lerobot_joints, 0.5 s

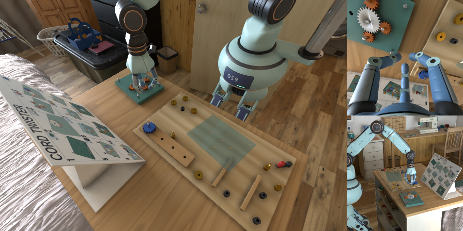R joints 26 32 98 5 42 -104, 451 -228 898, 0 -1 -100, 26 97 -1, 20, tips 0 -18 146, 16 9 147, -16 9 147. Torso joints 270. Base. Camera 741 173 1306, -47 -42 -78, -64 76 -2
{"j1.pos": 25.7, "j2.pos": 32.3, "j3.pos": 97.9, "j4.pos": 4.6, "j5.pos": 42.5, "j6.pos": -104.0, "grip.pos": 14, "thumb_x.pos": 0.0, "thumb_y.pos": -18.0, "thumb_z.pos": 146.3, "index_x.pos": 15.7, "index_y.pos": 9.0, "index_z.pos": 146.8, "middle_x.pos": -15.8, "middle_y.pos": 9.0, "middle_z.pos": 146.7, "t1.pos": 270.0, "forward.pos": 0.0, "left.pos": 0.0, "turn_left.pos": 0.0}

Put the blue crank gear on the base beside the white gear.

{"j1.pos": 13.9, "j2.pos": 37.6, "j3.pos": 86.7, "j4.pos": 2.8, "j5.pos": 47.7, "j6.pos": -79.7, "grip.pos": 14, "thumb_x.pos": 0.0, "thumb_y.pos": -17.8, "thumb_z.pos": 145.9, "index_x.pos": 16.0, "index_y.pos": 8.6, "index_z.pos": 146.7, "middle_x.pos": -15.7, "middle_y.pos": 9.1, "middle_z.pos": 146.8, "t1.pos": 270.0, "forward.pos": 0.0, "left.pos": 0.0, "turn_left.pos": 0.0}
